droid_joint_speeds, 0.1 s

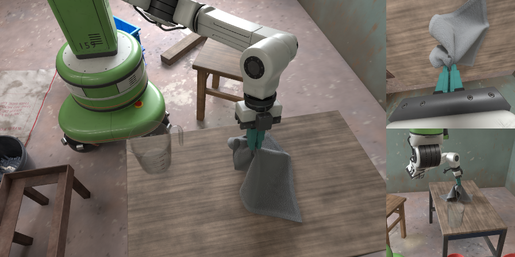R joints 76 -55 -109 75 -60 -82 36, 636 489 185, 27 3 -96, -2 100 2, 7. Torso joints 278. Camera 934 279 723, -56 9 -82, 17 99 0

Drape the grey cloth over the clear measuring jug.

[-0.07, -0.17, -0.04, 0.64, -0.08, -0.70, -0.27, 0.94, 0.002]
